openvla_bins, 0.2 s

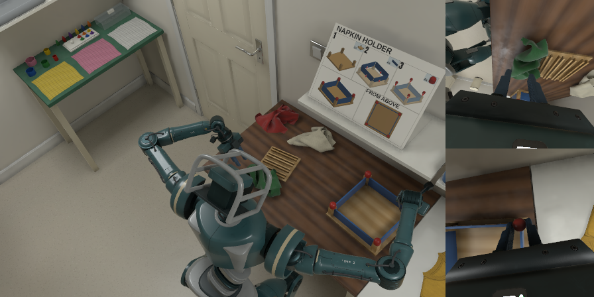R 757 229 1623, 43 24 87, 74 46 -49, 26. L 82 54 1835, 51 76 41, 65 -65 39, 35. Base. Camera 2369, -14 -61 -78

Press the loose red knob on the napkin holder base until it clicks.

128 127 127 128 128 128 3 128 128 128 128 128 128 80 128 128 128
